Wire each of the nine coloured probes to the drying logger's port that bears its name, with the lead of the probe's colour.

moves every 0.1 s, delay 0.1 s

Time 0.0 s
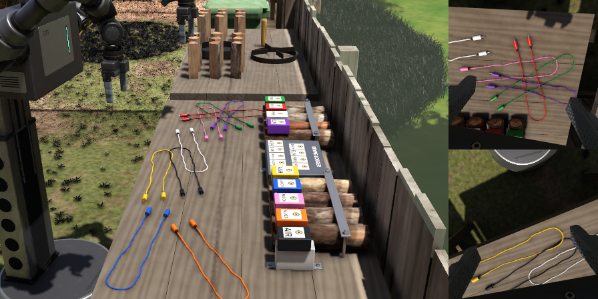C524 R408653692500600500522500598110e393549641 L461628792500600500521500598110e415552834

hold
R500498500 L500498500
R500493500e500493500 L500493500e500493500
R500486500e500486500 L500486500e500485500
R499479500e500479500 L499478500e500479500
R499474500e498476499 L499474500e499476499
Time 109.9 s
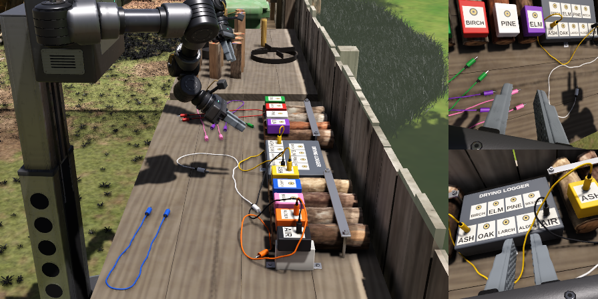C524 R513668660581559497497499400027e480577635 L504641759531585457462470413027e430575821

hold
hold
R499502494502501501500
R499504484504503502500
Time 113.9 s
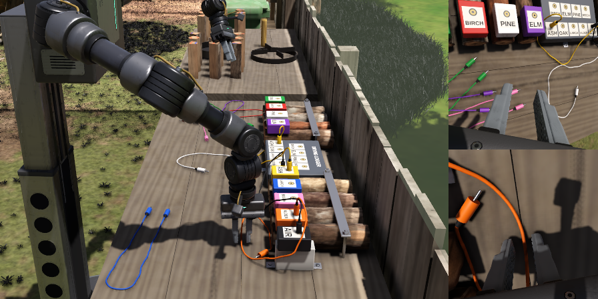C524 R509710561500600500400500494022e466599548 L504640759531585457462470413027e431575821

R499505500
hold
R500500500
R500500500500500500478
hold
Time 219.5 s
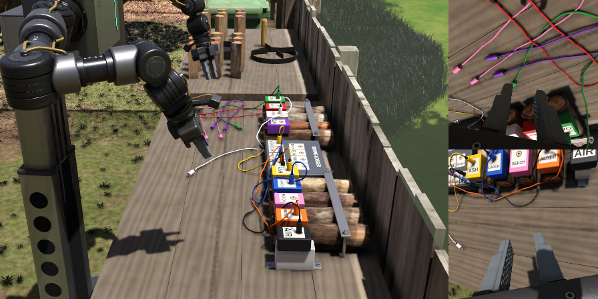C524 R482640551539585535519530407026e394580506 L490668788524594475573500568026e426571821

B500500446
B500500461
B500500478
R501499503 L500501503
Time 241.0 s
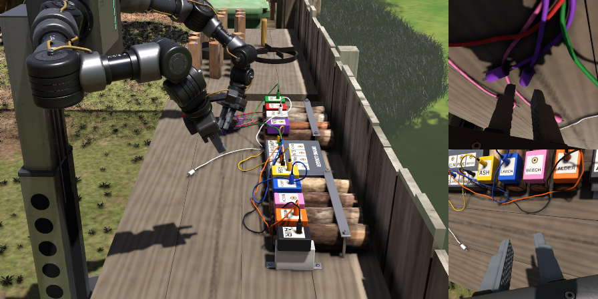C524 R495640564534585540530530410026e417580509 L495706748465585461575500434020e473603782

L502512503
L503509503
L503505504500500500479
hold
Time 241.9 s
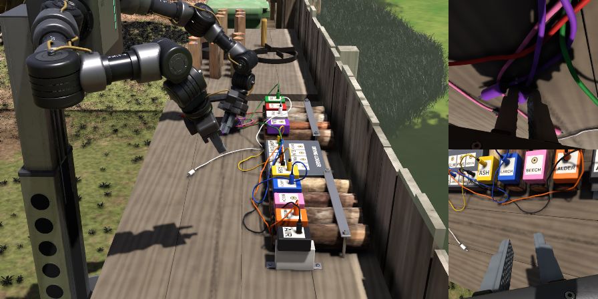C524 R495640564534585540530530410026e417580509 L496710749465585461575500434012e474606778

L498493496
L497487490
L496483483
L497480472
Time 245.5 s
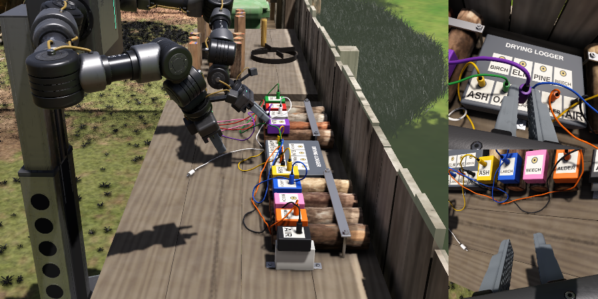C524 R495640564534585540530530410026e417580509 L536668679574567498497500400012e492585734

L541509501499500497500e501497497
L540518499499501497500
L535527497500501497500
L529533497500500497500e495529487
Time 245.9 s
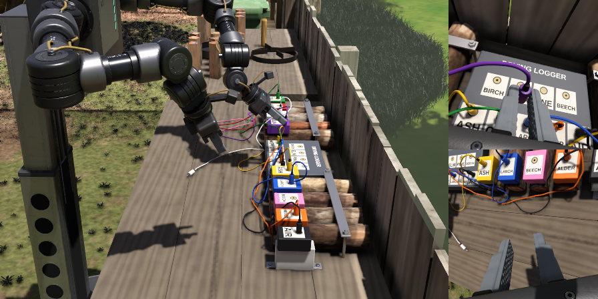C524 R495640564534585540530530410026e417580509 L552673680577564498497500400012e492587731

L523534496e493533489
L518530498
L513522498499501499500
L509516499
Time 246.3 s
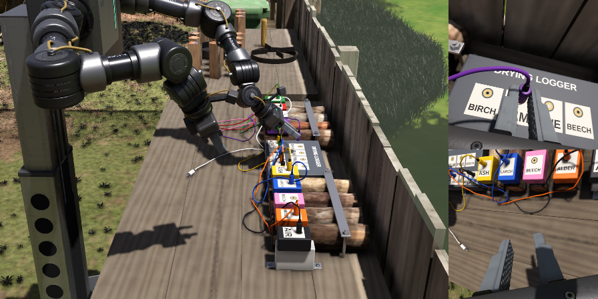C524 R495640564534585540530530410026e417580509 L561685678578563498497500400012e489599726

L504510499
L501506499e498509498
L499504500e498509503
L500504501e498509503
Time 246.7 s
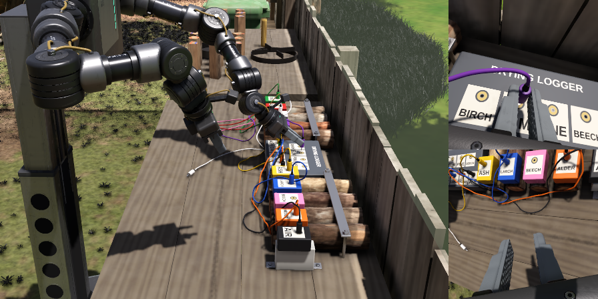C524 R495641564534585540530530410026e417580509 L563689678578562497497500400012e488602725

L500504501e498506501
L499506500
L499506500
L500506499
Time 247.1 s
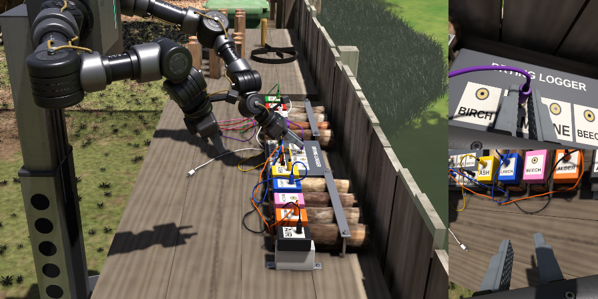C524 R495640564534585540530530410026e417579509 L563691678579562497497499400012e487604725

L499506500
hold
L498502500
hold
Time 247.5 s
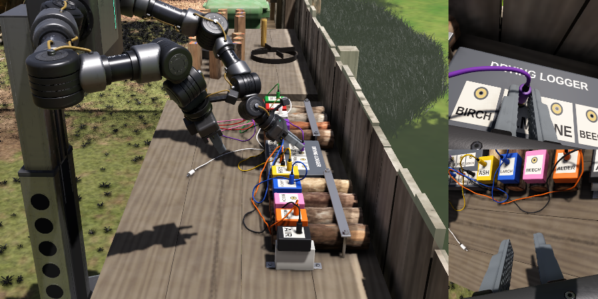C524 R495641564534585540530530410026e417580509 L563692678579561497497499400012e487605725

hold
L498505500
L498508500
L498511500
L498512500
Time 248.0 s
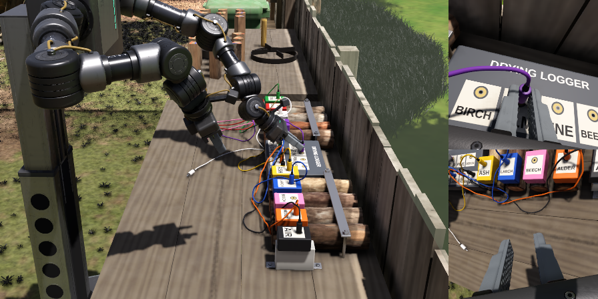C524 R495640564535585540530530410026e417579509 L563693678579561497497499400012e486606724

L498515500
L498516500
hold
hold
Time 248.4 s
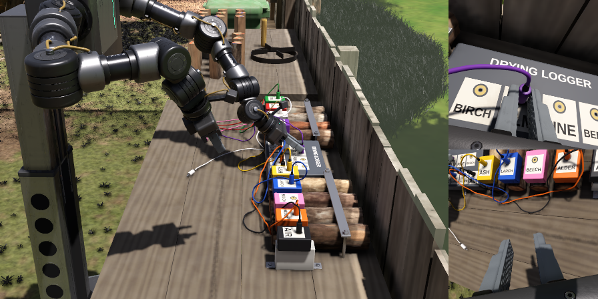C524 R494640564535585540530530410026e417579509 L563694678580559497497499400012e486608723

L499511500
L499508500
L499504500
L499501500
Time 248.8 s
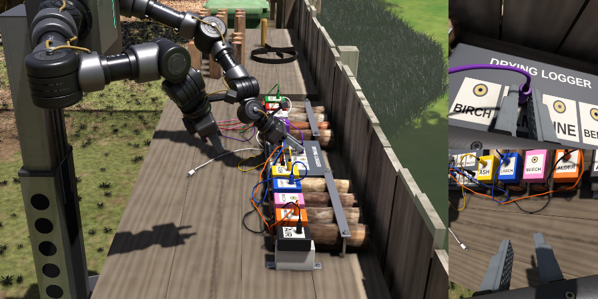C524 R495640564535585540530530410026e417580509 L563694678580560497497500400013e486607724

hold
hold
L499501500500500501500
hold
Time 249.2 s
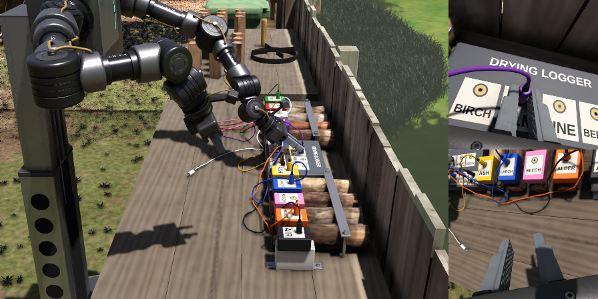C524 R495640564534585540530530410026e417580509 L563694678579561497497500400012e486607724

hold
L499501500500500501514
hold
hold
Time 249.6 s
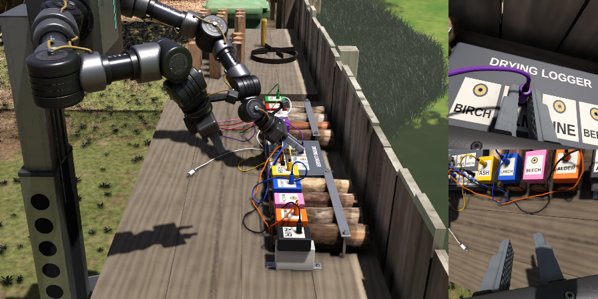C524 R495640564534585540530530410026e417580509 L563694678579562497497500400015e486607724

hold
hold
hold
L498497500
L495494500
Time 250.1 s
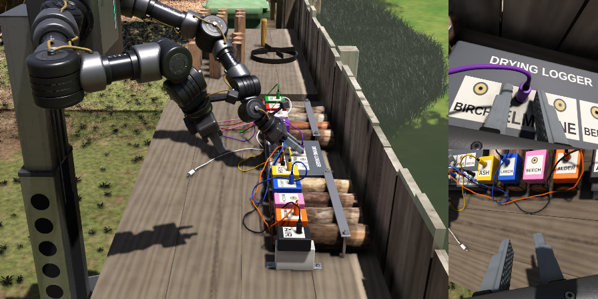C524 R495640564534585540530530410026e417580509 L563695678578562497497500400026e486607724

L490490501
L485486501
L481477501
L479467501501501501500
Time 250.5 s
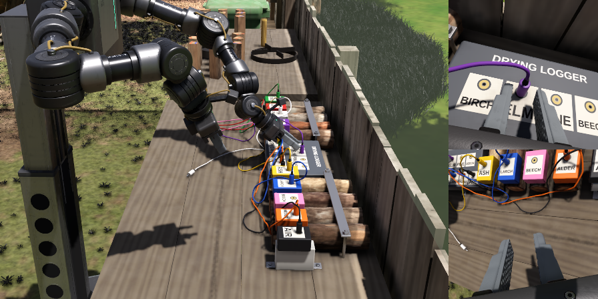C524 R495640564534585540530530410026e417580509 L558690678578562497497500400026e488602729

L476457504504502505500
L473449508507505510500e508463522
L469453520510507515500e507459524
L462470536512509520500e503463530
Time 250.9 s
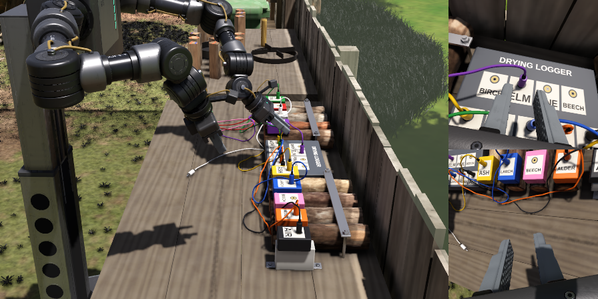C524 R495641564534585540530530410026e417580509 L548672680572569497492505400026e491588739

L459488548513510525500e499470534
L461500550513511527500
L464506549513511528500
L466508545512510529500
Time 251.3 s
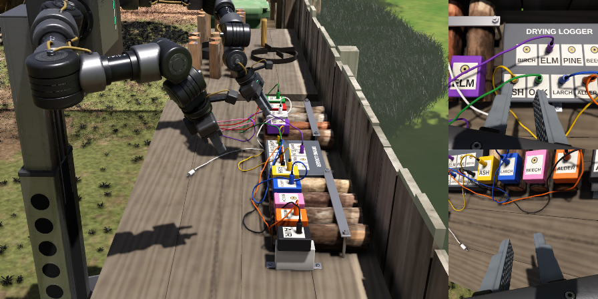C524 R495640564534585540530530410026e417580509 L532667698546589502473516405026e490578752

L466508544510509530500e498485512
L464508546509508531500e498483509
L461510550508507530500e498484508
L459513555506505529500e497493512
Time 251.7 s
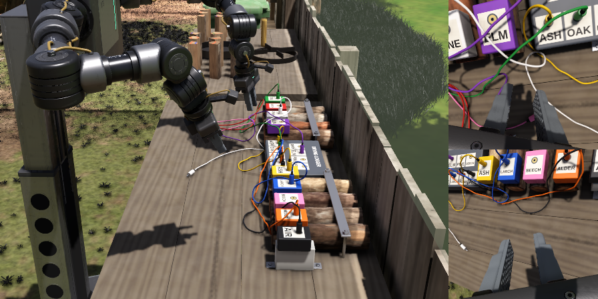C524 R495640564534585540530530410026e417580509 L518670716509599512455514412026e489572757

L458521557504504527500e495508517
L462528552502503522500e496518517
L468532543502501516500
L478526528501500509500
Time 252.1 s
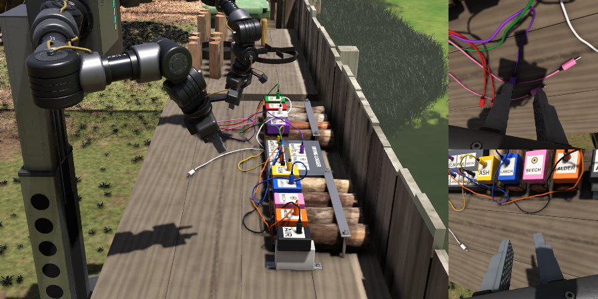C524 R495640564534585540530530410026e417580509 L502680737476596517448502415026e487578763

L487517515501500504500
L495508506
hold
L500500500500500500500
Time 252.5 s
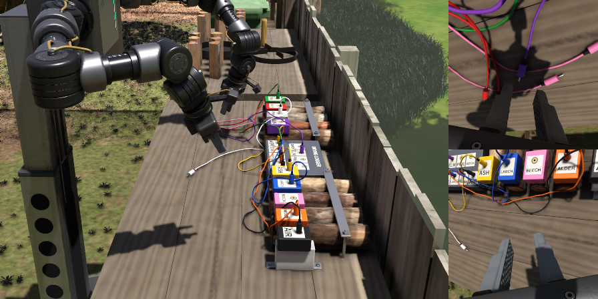C524 R495640564534585540530530410026e417580509 L498686743471594518448500415026e486581765

hold
hold
L498505501501500501500
L496511502502500503500
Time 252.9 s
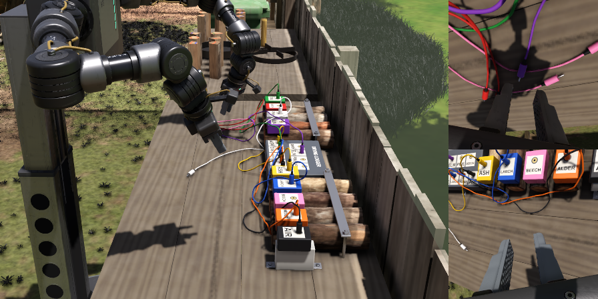C524 R495640564534585540530530410026e417580509 L498687743471594518448500415026e486581765

L493520505504500507500
L491527507506501511500
L488534508508501513500
L488536508508501512500
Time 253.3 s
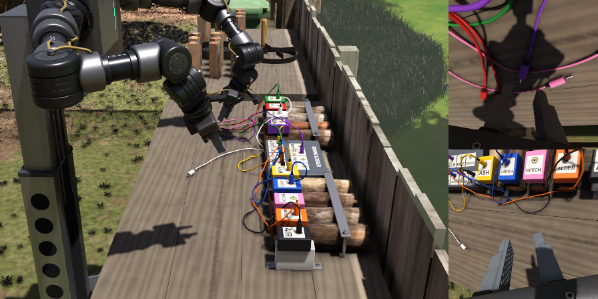C524 R495640564534585540530530410026e417580509 L494697746458587525447499415026e488592753

L489532507506500508500
L491525506
L494518504
L497513503
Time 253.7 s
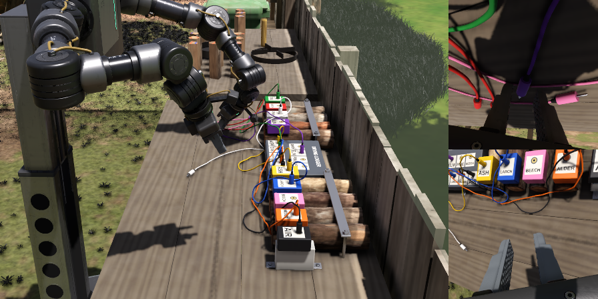C524 R495641564534585540530530410026e417580509 L490708748452583530447500415026e487604745

L500509501
L500505500500500500473
L500502499
hold
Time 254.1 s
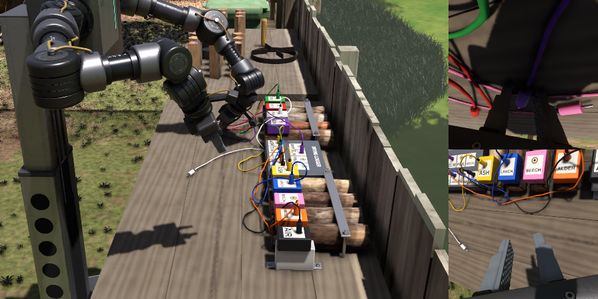C524 R495641564534585540530530410026e417580509 L490710748452583530447500415023e486606743

hold
L500500501
hold
hold
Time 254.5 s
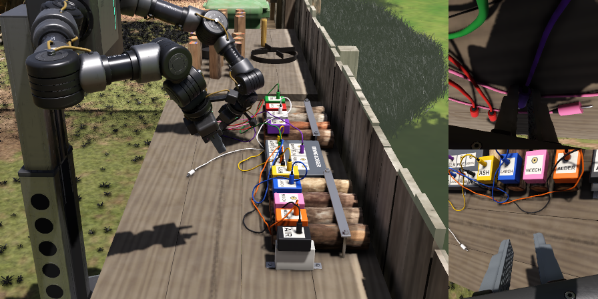C524 R495640564534585540530530410026e417580509 L490710748452583529447500415013e486606743

hold
L500496500
L500491500
L500484500
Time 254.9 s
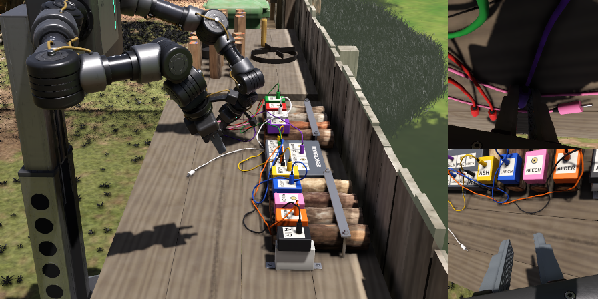C524 R495640564534585540530530410026e417580509 L490709748452583529447500415013e487604745

L500477500500500499500
L502468499499500495500
L504460497497499488500
L505458497495498481500
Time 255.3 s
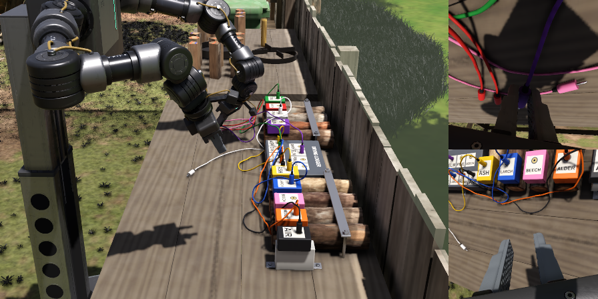C524 R496641564534585540530530410026e417580509 L491697748459587528447503415013e488592756

L506460496494497476500
L507465494493497473500e483463550
L507470493492497473500e481472543
L508475492491497473500e479481539
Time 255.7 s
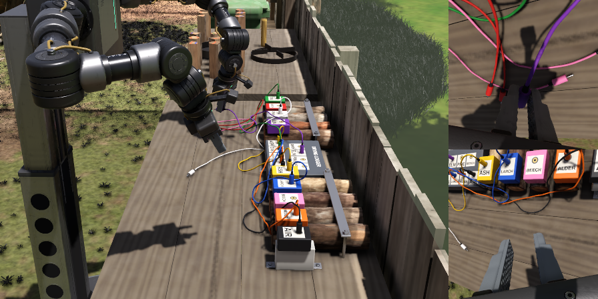C524 R495640564534585540530530410026e417579509 L494682746493598519454513412013e481577777

L509478492491497474500e480488535
L510480491490497473500
L510481491489497474500
L510482491488497474500
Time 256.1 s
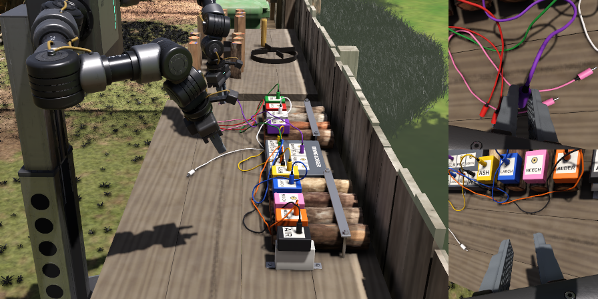C524 R495640564534585540530530410026e417580509 L498674742528596506463516408013e473574790

L511482491488497474500
L512482489487498474500
L514482487487498474500
L515484488488499477500
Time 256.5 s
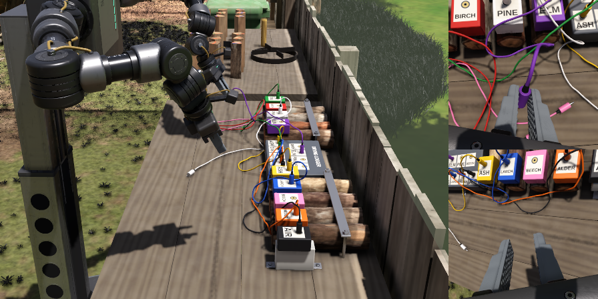C524 R495640564534585540530530410026e417580509 L503667737560580492472511405013e460582803

L515486490490499481500e452543528
L517487491491500483500e456546519
L522491488490500482500e466552506
L529496486489500481500
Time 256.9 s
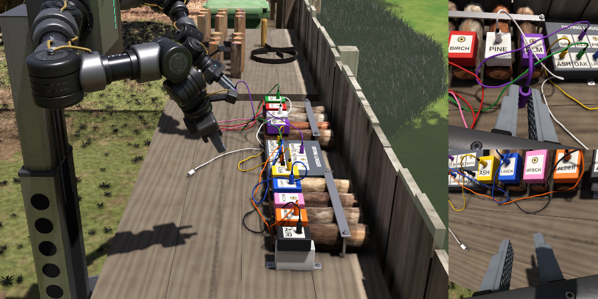C524 R495640564534585540530530410026e417580509 L509662733577562483475504403012e444599810

L530502488492499483500
L526507490495500488500
L516507493
L507504496499501497500
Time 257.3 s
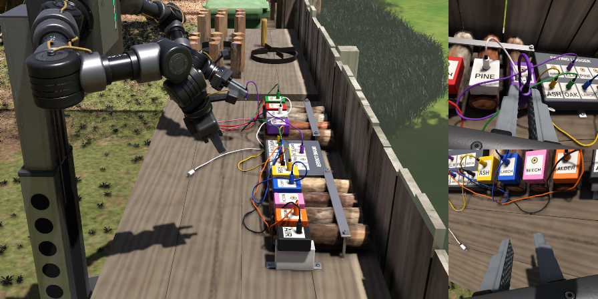C524 R496641564534585540530530410026e417580509 L519664729586547479476500403012e443612805

hold
hold
hold
hold
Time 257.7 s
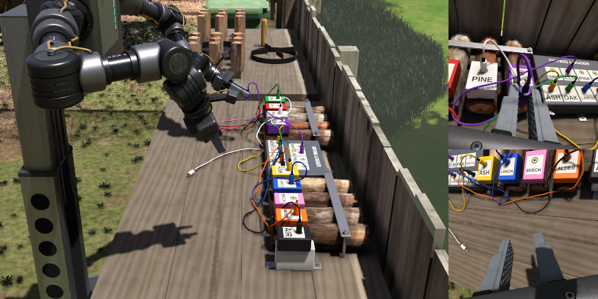C524 R495640564534585540530530410026e417580509 L519664728586545478476500403012e443613805

L507500499
L515499498
L527498497
L537498496
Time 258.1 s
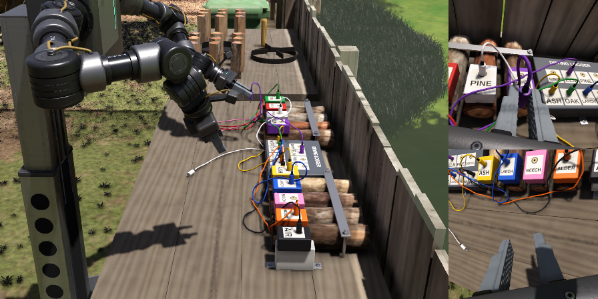C524 R495640564534585540530530410026e417580509 L525664728587545478476500403012e446611804

L544499496
L547501496500499501500
L544508493
L536517490e523507475
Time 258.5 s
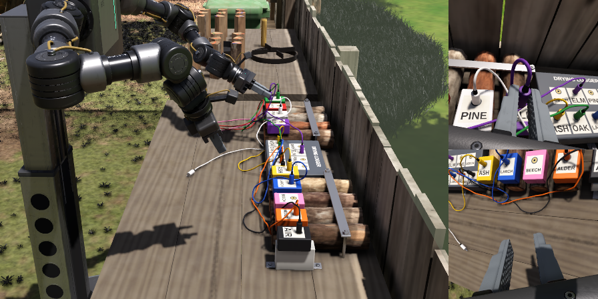C524 R495640564534585540530530410026e417580509 L544665726586546479476500403012e456610797

L523525489
L510528489
L501525491
L499518494
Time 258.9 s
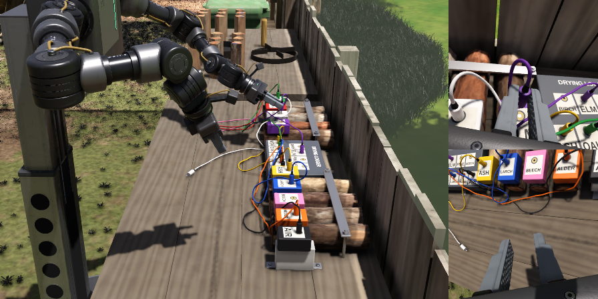C524 R495641564534585540530530410026e417580509 L550675721586546479477500403012e460616789

L500511497
L500507499
L500504500
L499504500
